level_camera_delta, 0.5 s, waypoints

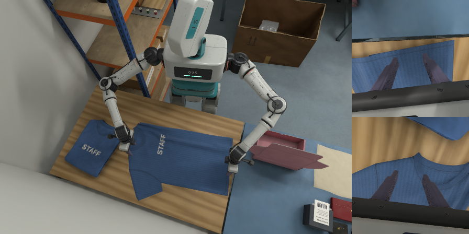R -363 1328 380, -1 100 -9, 20 9 98, 64. L 243 1328 251, -2 100 -9, -20 -9 -98, 64. Base. Camera 1397, -5 91 41, 100 6 0

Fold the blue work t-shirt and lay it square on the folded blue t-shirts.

R492540452509500499500 L490540452510500498500 B500500500
